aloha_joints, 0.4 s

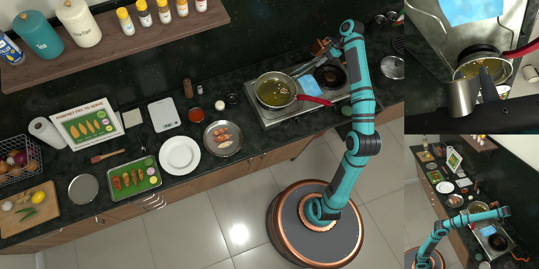R joints 14 17 61 30 109 -101, 782 -67 300, -4 50 -87, -100 -9 0, 25. Base. Camera 25 705 1498, 39 -5 -92, -25 -97 -6
[0.239, 0.301, 1.067, 0.523, 1.901, -1.760, 0.23, 0.000, 0.000, 0.000]

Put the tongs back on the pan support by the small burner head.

[0.239, 0.302, 1.067, 0.525, 1.902, -1.760, 0.22, -0.027, -0.113, -0.001]
